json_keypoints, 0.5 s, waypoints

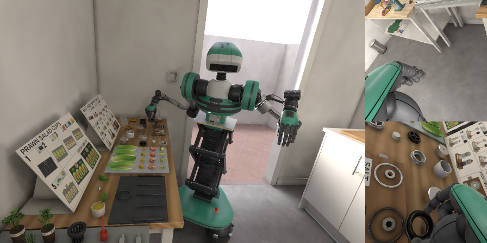R 16 -520 865, 0 -1 -100, 100 -1 0, 28, tips 15 17 124, 15 75 125, 7 45 63, -10 42 56, -22 42 51. L 370 386 1064, 0 0 -100, -100 0 0, 96, tips 15 12 123, 21 -106 124, 4 -106 125, -13 -107 122, -28 -104 102. Base. Camera 1334 244 1397, -88 -33 -33, -38 92 10
{"right": {"points": [15.7, -518.1, 985.4, -8.5, -519.3, 865.4, 39.6, -519.8, 865.4], "thumb": [15.0, 16.8, 124.5], "index": [14.8, 75.1, 125.3], "middle": [6.5, 44.7, 63.0], "ring": [-9.8, 42.5, 55.9], "little": [-22.0, 41.8, 50.7]}, "left": {"points": [370.5, 385.7, 1184.1, 312.5, 385.7, 1064.1, 428.5, 385.7, 1064.1], "thumb": [15.1, 12.0, 123.1], "index": [21.1, -105.7, 124.2], "middle": [4.0, -106.2, 125.3], "ring": [-12.5, -106.9, 121.5], "little": [-28.1, -104.4, 102.2]}, "base": [0.0, 0.0, 0.000]}

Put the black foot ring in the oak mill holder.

{"right": {"points": [6.5, -481.2, 961.7, -9.7, -482.1, 841.7, 22.8, -480.6, 841.7], "thumb": [16.0, 27.0, 122.5], "index": [15.9, 64.5, 123.6], "middle": [6.5, 44.7, 62.9], "ring": [-9.9, 42.0, 56.5], "little": [-21.5, 41.4, 51.0]}, "left": {"points": [370.8, 385.7, 1184.0, 312.8, 385.6, 1064.1, 428.8, 385.6, 1064.0]}, "base": [0.1, 0.1, 0.000]}
